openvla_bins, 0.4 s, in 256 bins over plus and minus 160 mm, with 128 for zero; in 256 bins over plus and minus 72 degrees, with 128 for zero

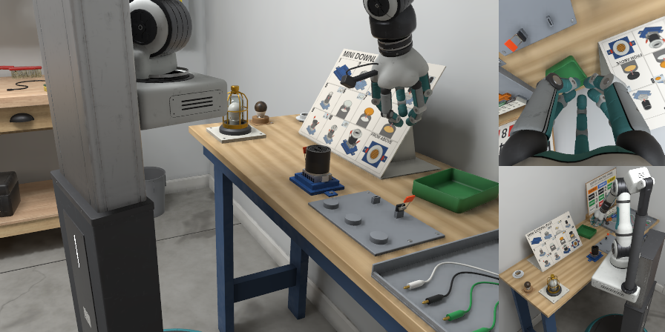R 316 -104 889, 30 75 58, 69 -59 41, 19, tips 0 -18 146, 17 -5 146, 11 14 147, -10 14 146, -17 -6 147. Base. Camera 405, 0 -93 -36

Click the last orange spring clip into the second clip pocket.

140 177 73 130 59 101 31 128 128 128 128 128 128 128 128 128 128 128 128 128 128 128 128 128 128
